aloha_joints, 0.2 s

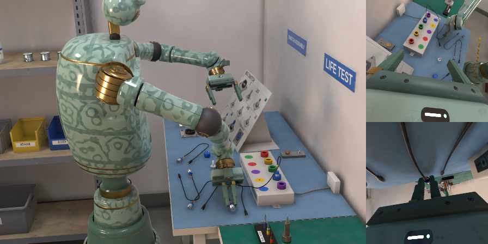R joints 74 11 -123 76 106 -123 32, 418 -230 29, 2 -76 -65, 100 2 1, 15. L joints 63 68 -68 101 136 -61 -44, 480 237 249, 20 -75 -63, -97 -26 0, 110. Torso joints 379. Base. Camera 182 -1699 898, 5 93 -35, 100 -7 -4
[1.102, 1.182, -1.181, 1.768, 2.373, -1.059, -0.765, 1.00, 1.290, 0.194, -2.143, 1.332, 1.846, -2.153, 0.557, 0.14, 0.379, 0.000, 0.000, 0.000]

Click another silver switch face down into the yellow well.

[1.102, 1.182, -1.180, 1.767, 2.374, -1.059, -0.766, 1.00, 1.392, 0.208, -2.110, 1.432, 1.985, -2.182, 0.633, 0.00, 0.379, 0.000, 0.000, 0.000]
